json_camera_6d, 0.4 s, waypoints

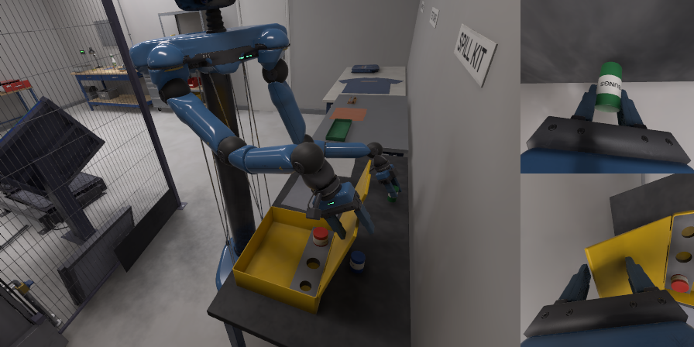R 237 140 645, 58 78 23, -70 34 63, 64. L 630 87 1201, 49 87 7, 70 -44 56, 38. Base. Camera 1702, -10 -84 -54
{"right": {"position": [0.237, 0.140, 0.645], "rotation": [-0.412, 0.524, -0.745, -0.704, 0.336, 0.626], "gripper": 0.064}, "left": {"position": [0.630, 0.087, 1.201], "rotation": [-0.523, 0.225, 0.822, 0.697, -0.442, 0.565], "gripper": 0.038}, "base": [0.000, 0.000, 0.000]}

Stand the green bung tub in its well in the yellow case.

{"right": {"position": [0.236, 0.140, 0.644], "rotation": [-0.412, 0.524, -0.745, -0.704, 0.336, 0.626], "gripper": 0.064}, "left": {"position": [0.498, 0.080, 1.137], "rotation": [-0.504, 0.204, 0.839, 0.722, -0.435, 0.539], "gripper": 0.024}, "base": [0.000, 0.000, 0.000]}
